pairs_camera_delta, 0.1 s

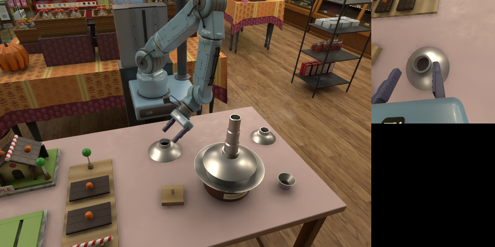R -77 24 995, -69 72 -1, -53 -49 69, 68. Base. Camera 676, 0 -81 -59

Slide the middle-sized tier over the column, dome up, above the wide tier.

position x=-3 y=+7 z=+1 | base forward=+0 left=+0 turn_left=+0.0
